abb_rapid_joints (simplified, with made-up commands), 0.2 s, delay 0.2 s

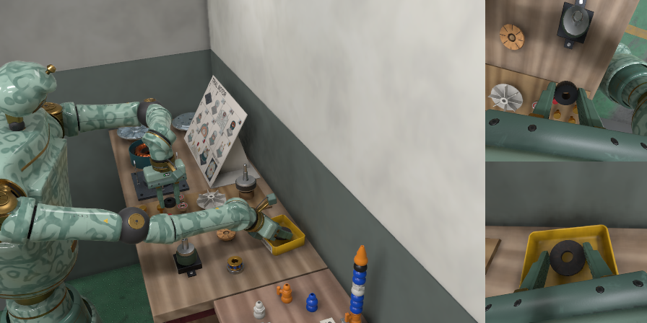R joints 76 -8 -54 22 -137 36 -18, 771 13 31, 66 39 -64, 51 -86 0, 55. L joints 94 19 -79 105 -138 125 149, 445 36 154, 1 1 -100, -96 -29 -2, 35. Torso joints 266. Camera 600 -1172 973, 5 86 -50, 100 -8 -4
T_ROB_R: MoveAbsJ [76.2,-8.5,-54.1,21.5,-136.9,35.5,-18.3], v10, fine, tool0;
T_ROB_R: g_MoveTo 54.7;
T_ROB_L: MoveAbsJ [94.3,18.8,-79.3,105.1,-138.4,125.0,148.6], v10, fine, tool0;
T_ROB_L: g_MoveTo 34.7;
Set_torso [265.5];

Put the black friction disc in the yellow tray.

T_ROB_R: MoveAbsJ [76.9,-11.3,-51.9,14.7,-133.0,32.2,-23.5], v150, fine, tool0;
T_ROB_R: g_MoveTo 44.8;
T_ROB_L: MoveAbsJ [94.3,18.8,-79.3,105.0,-138.4,125.0,148.5], v10, fine, tool0;
T_ROB_L: g_MoveTo 25.1;
